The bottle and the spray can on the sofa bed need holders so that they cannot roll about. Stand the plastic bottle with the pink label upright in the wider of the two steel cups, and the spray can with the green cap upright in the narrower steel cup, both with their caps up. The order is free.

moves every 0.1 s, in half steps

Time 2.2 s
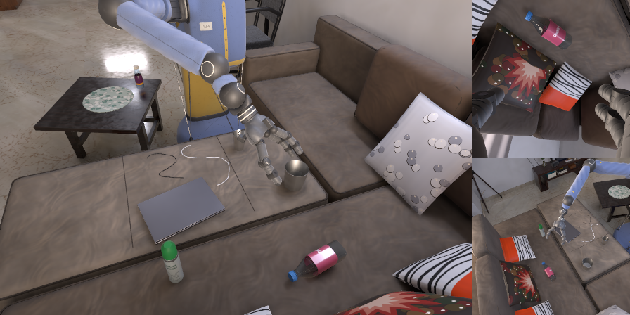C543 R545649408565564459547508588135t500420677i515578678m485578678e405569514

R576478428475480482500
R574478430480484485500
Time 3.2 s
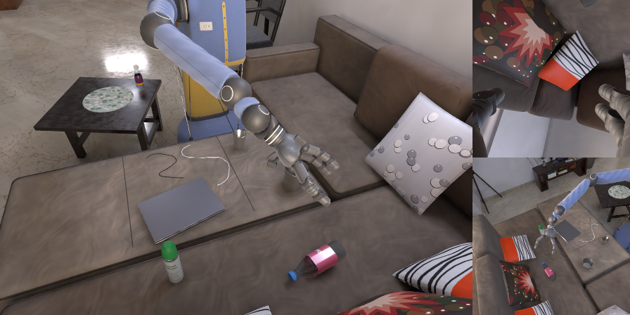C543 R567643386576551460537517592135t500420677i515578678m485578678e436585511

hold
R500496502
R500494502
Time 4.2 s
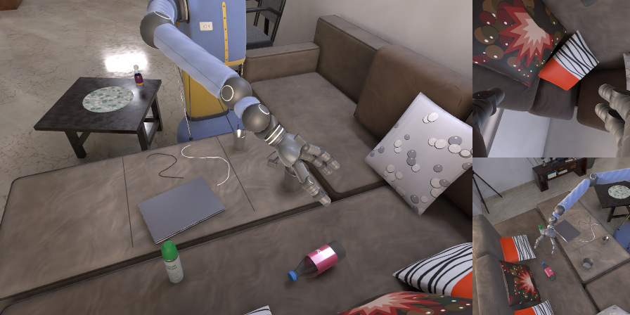C543 R567643386576551460537517591135t500420677i515578678m485578678e436585511

R500516502e514532500
R500524502e512540500
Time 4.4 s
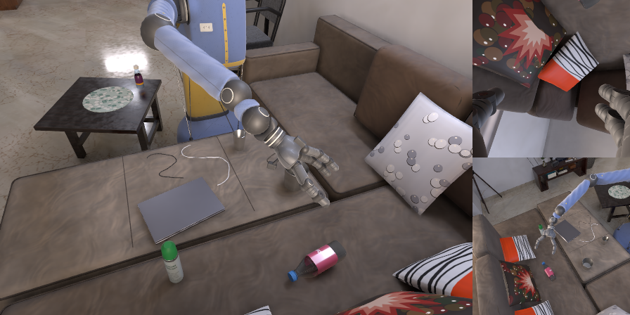C543 R567646386576551460537517591135t500420677i515578678m485578678e436587511

R500530502e512544500
R501538504e512550500
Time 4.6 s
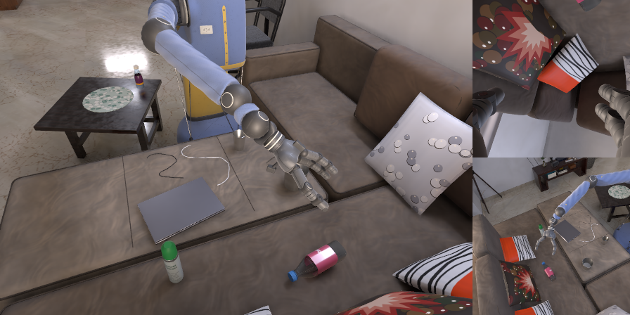C543 R567650385576551460537517591135t500420677i515578678m485578678e436591511

R503542504e510556500
R501540504e510556499
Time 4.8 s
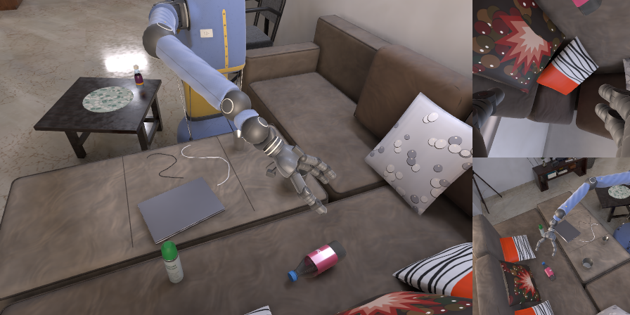C543 R567655386576551460537517591135t500420677i515578678m485578678e436596511

R500536502e510552500
R500536502e512550500
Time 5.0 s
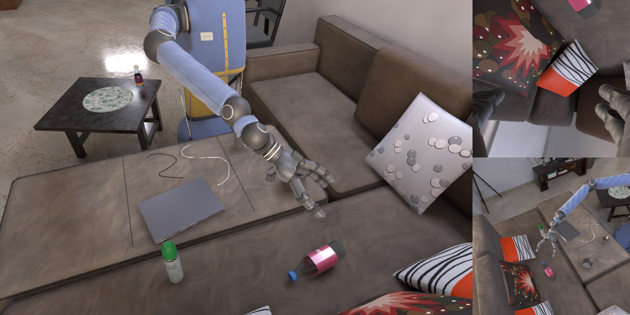C543 R567659386576551460537517591135t500420677i515578678m485578678e436600511

R501530504e512546500
R501534504e510550500
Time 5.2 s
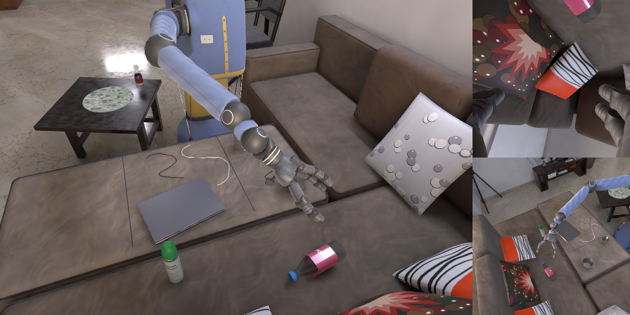C543 R567663386576551460537517591135t500420677i515578678m485578678e436604511

R500536502e510554500
R500536502e512552500
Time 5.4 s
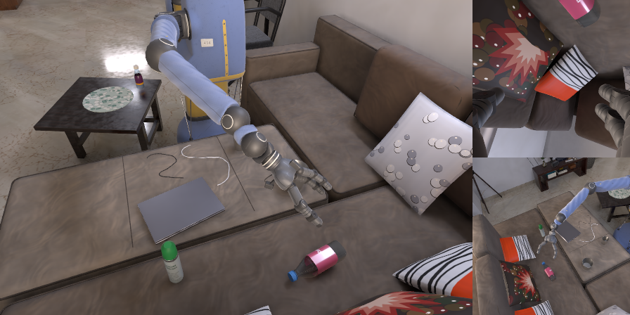C543 R567668386576551460537517591135t500420677i515578678m485578678e436609511

R500536502e510552500
R501536504e510552500
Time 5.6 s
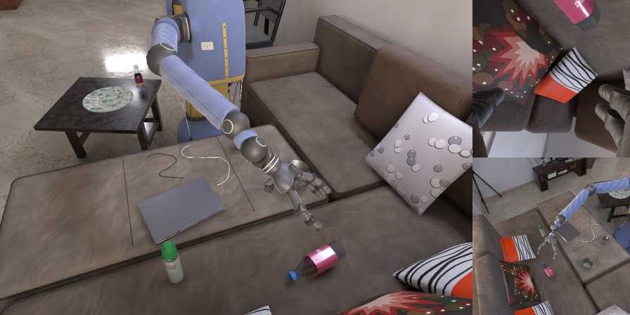C543 R567672386576551460537517591135t500420677i515578678m485578678e436613511

R500536502e510552500
R500536502e510552500
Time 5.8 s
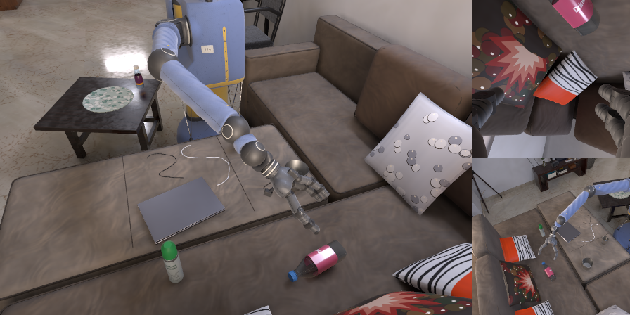C543 R567677386576551460537517591135t500420677i515578678m485578678e436617511

R502536502e512552500
R501532504e510548500
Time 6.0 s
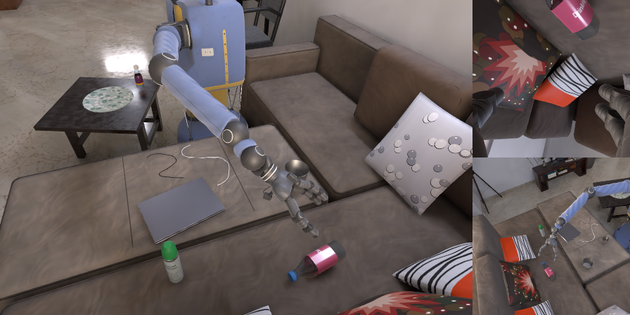C543 R567681385576551460537517591135t500420677i515578678m485578678e437622511

R501534504e508550501
R500540502e510556500
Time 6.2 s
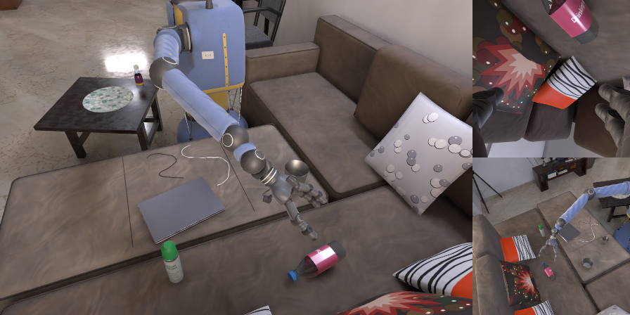C543 R567685386576551460537517591135t500420677i515578678m485578678e436626511

R500538502e510554500
R500538502e508552501
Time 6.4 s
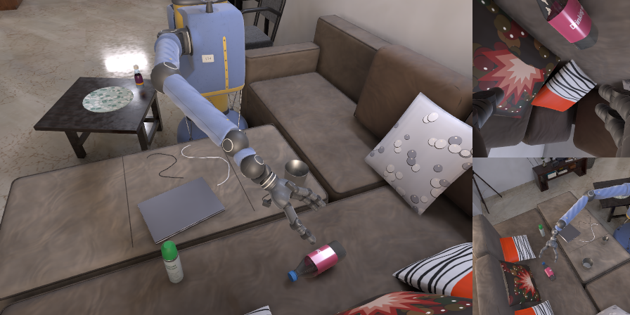C543 R567690386576551460537517591135t500420677i515578678m485578678e437631511

R500534502e510550500
R500534502e510550500
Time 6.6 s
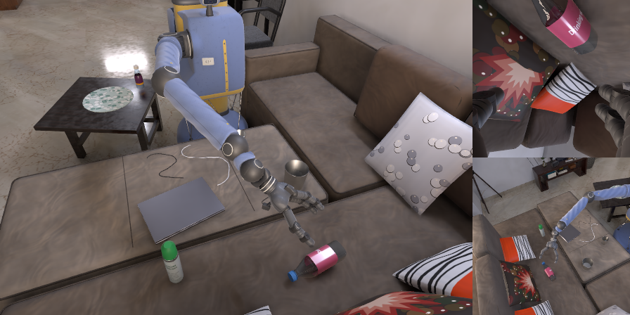C543 R567694386576551460537517591135t500420677i515578678m485578678e437635511

R501536504e508552501
R501540504e508556499
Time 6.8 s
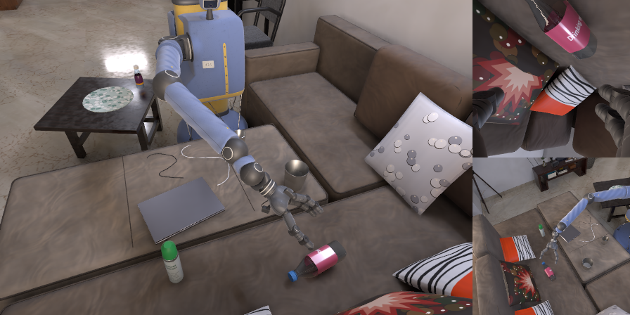C543 R567699386576551460537517591135t500420677i515578678m485578678e437640511

R500538502e510552500
R500536502e510552500
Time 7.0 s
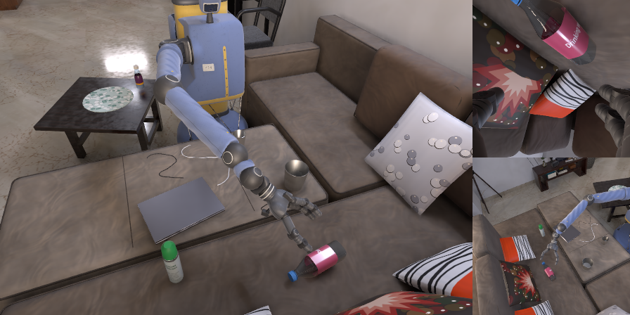C543 R567704386576551460537517591135t500420677i515578678m485578678e437644511

R502540502e510556500
R500538502e510552499
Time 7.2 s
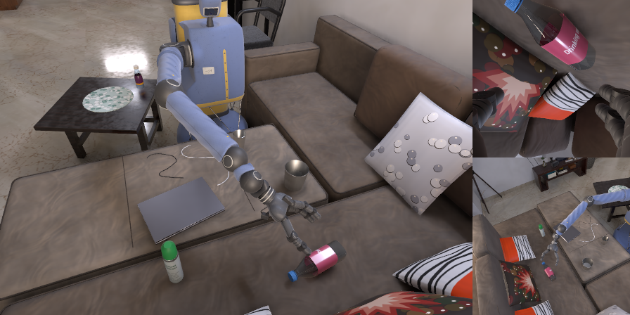C543 R567708386576551460537517591135t500420677i515578678m485578678e437649511

R500530502e508544501
R501532504e508548501
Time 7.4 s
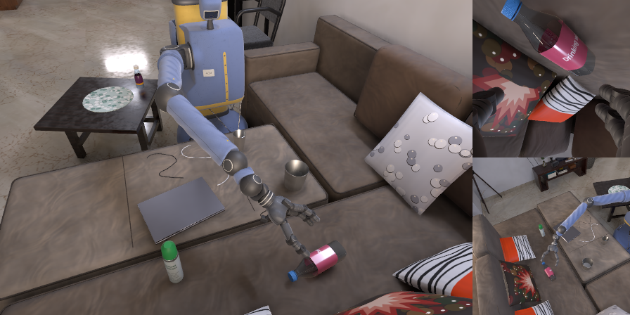C543 R567712386576551460537517591135t500420677i515578678m485578678e437653511

R501538504e508554501
R500538502e508554501
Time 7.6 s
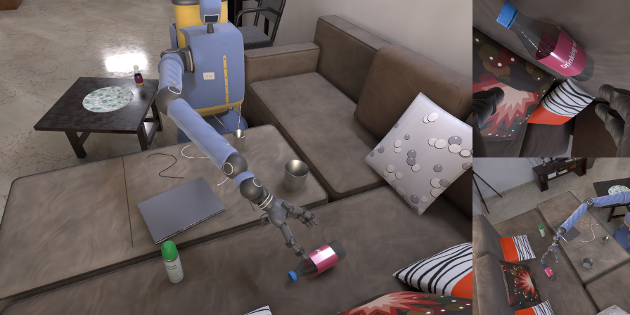C543 R567717386576551460537517591135t500420677i515578678m485578678e437658511

R500530500e508550501
R500522502e508540501
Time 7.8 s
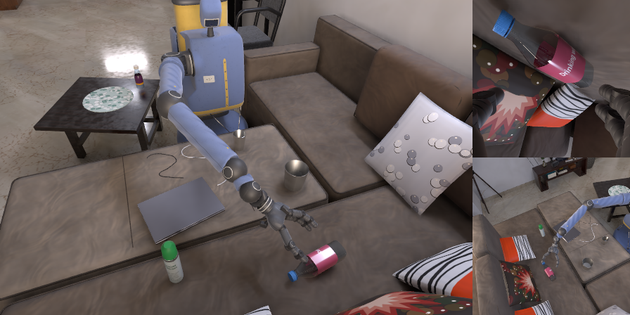C543 R567721386576551460537517591135t500420677i515578678m485578678e437662511

R500514502e508530501
R500506502
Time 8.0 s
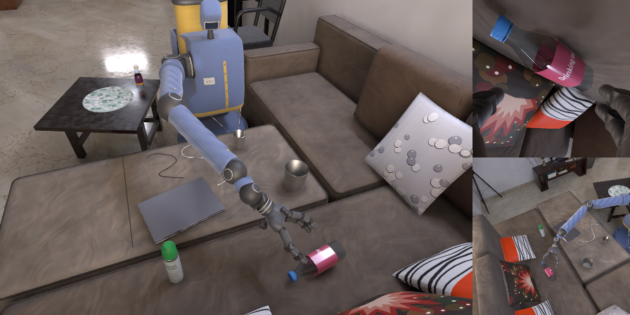C543 R567722386576551460537517591135t500420677i515578678m485578678e437664512

hold
hold
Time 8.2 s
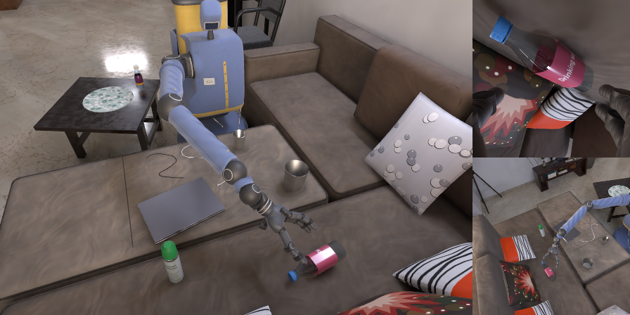C543 R567723386576551460537517591135t500420677i515578678m485578678e437664512

hold
hold
hold
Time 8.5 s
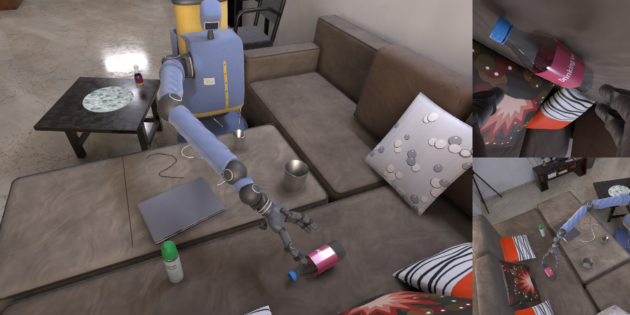C543 R567723386576551460537517591135t500420677i515578678m485578678e437665511

R495522495
R492546487500500498500
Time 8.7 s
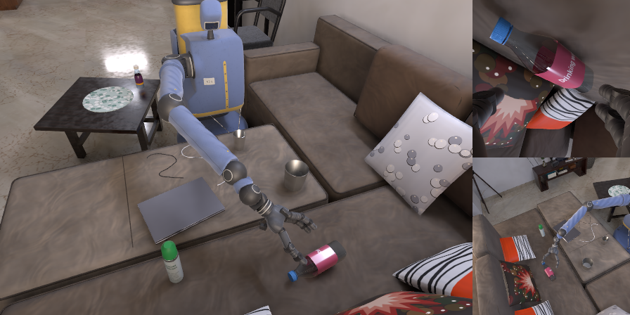C543 R567725385576551460537517591135t500420677i515578678m485578678e437666511

R511560482
R533558479
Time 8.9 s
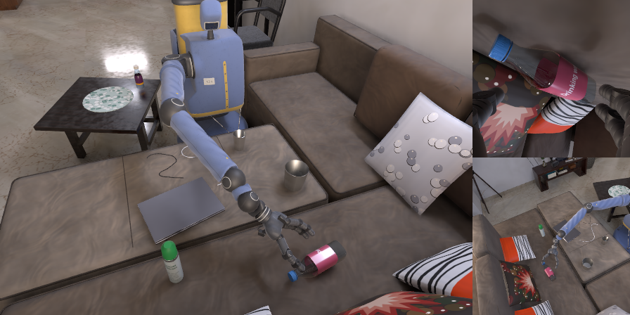C543 R567732383576551460537516592135t500420677i515578678m485578678e440672511

R540550484
R525536490500502500500
